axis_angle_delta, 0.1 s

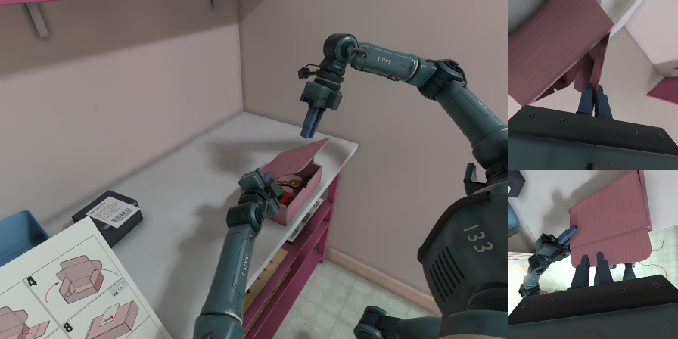R 481 -167 1014, 11 36 -93, -10 -92 -37, 15. L 537 -75 900, 34 -92 -22, 58 2 81, 7. Base. Camera 203 421 1359, 50 -64 -58, -80 -60 -2

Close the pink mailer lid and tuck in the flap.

right position: -0.4 2.8 -1.0; rotation: -0.74 -0.66 0.10 14.6
left position: 0.0 0.0 -0.2; rotation: -0.38 0.91 0.18 0.5; gripper: 0.4
base: 0.0 0.0 0.0
